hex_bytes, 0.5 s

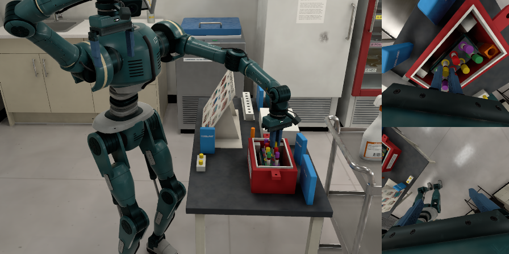R -221 309 1035, 0 100 0, -62 0 -78, 110. L 314 742 1279, -1 100 1, -90 0 -44, 15. Base. Camera 880, -1 46 89, 100 2 0

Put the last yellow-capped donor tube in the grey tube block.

80080080080080080000080480083D800800800EAF800800800
